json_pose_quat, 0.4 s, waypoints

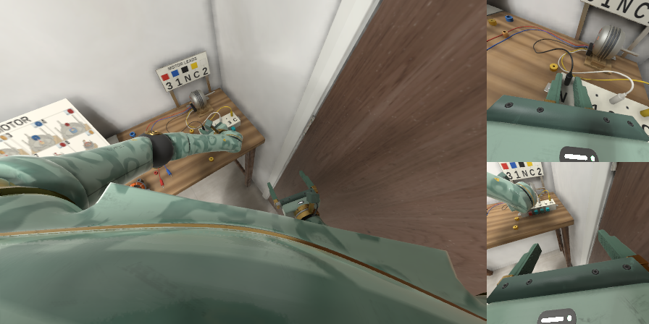R 311 -98 131, 84 42 -34, 49 -86 15, 110. L 524 285 53, 47 78 -41, 85 -52 0, 22. Base. Camera 92 12 673, 43 9 -90, 19 -98 0
{"right": {"position": [0.311, -0.098, 0.131], "rotation": [0.084, -0.780, -0.251, -0.567], "gripper": 0.110}, "left": {"position": [0.524, 0.285, 0.053], "rotation": [0.266, -0.734, -0.411, -0.471], "gripper": 0.022}, "base": [0.000, 0.000, 0.000]}

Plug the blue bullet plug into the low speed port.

{"left": {"position": [0.506, 0.275, 0.067], "rotation": [0.246, -0.760, -0.418, -0.433]}}
